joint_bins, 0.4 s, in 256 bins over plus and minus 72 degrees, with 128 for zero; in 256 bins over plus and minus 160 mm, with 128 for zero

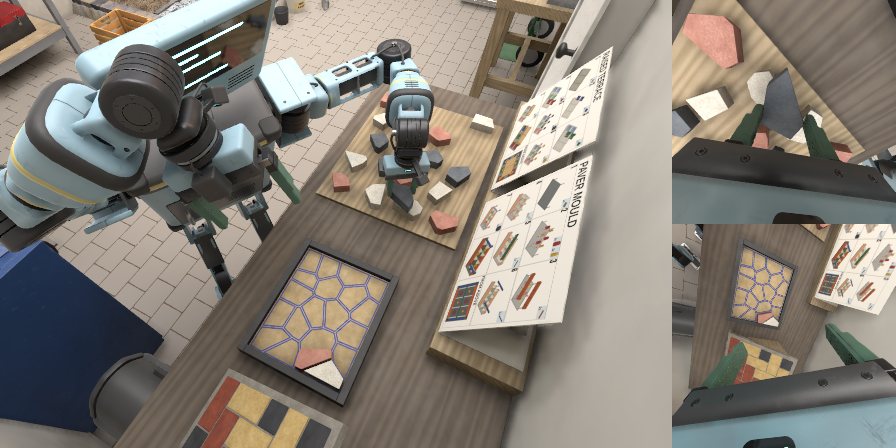R joints 157 8 -77 61 -62 102 -89, 471 12 496, 19 31 -93, 39 85 36, 110. L joints 98 97 -67 131 -86 92 8, 328 440 108, 2 0 -100, -43 -90 -1, 56. Torso joints 413. Base. Camera 807 -50 927, -48 28 -83, 52 86 -1

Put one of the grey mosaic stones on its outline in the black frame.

128 128 128 128 128 128 128 255 130 90 131 130 124 140 195 107 128 128 128 128
